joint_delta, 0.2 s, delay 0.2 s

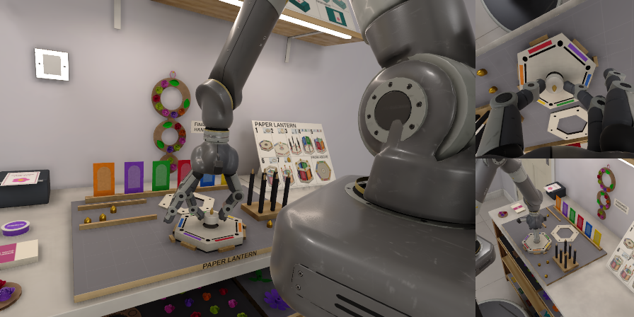R joints 28 26 18 129 -27 32 -47, 456 -88 73, -1 -1 -100, 72 69 -2, 31, tips 0 -29 175, 30 98 175, 0 26 177, -30 98 175. Torso joints 767. Base. Camera 38 386 351, 58 -78 -21, -78 -61 10

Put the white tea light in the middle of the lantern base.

R496502497500498499505485t500508498i500500500m500488496r500500500
